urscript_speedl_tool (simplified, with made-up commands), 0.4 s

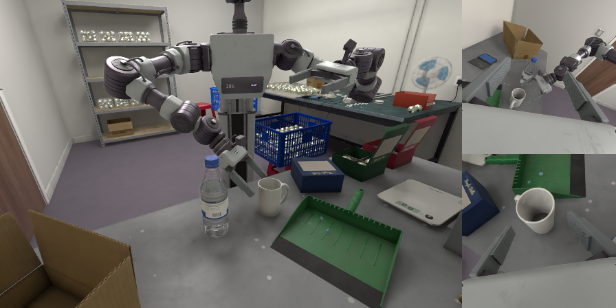R 71 360 586, 67 66 -33, -44 -1 -90, 104. L 215 73 638, -84 17 -52, -54 -16 83, 104. Camera 451, -1 40 91, 100 2 0

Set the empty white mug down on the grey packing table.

right: speedl(in_tool([0.026, -0.001, -0.112, 0.00, 0.00, 0.00]), a=5)
right: rq_move(1)
left: speedl(in_tool([0.000, 0.000, 0.000, 0.00, 0.00, 0.00]), a=5)
left: rq_move(0)
